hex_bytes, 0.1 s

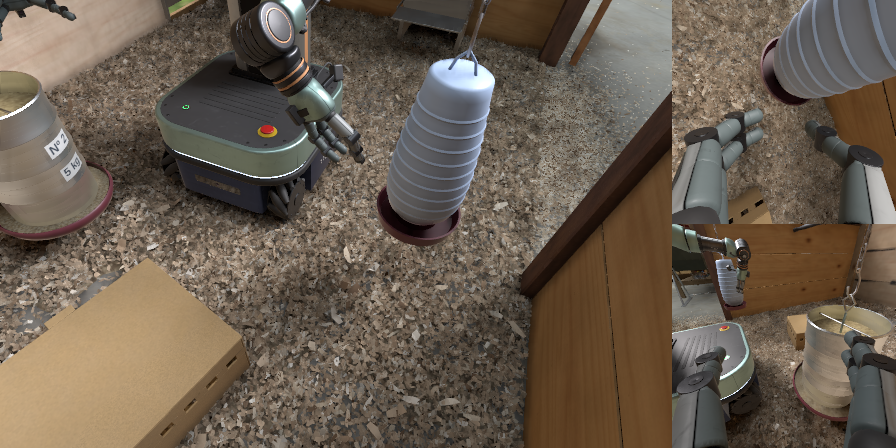R -644 383 872, 66 20 -72, -73 -2 -68, 126, tips 0 -75 146, 12 74 147, -12 74 147. L 44 435 536, 58 81 -10, 53 -46 -71, 46, tips 0 32 146, 12 -31 146, -12 -31 146. Camera 825, 4 76 65, 100 -6 0

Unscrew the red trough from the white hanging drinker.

8198037F780F8007E50008008008008008008008008008008428158078C38F9851A0D800800800800800800800800800
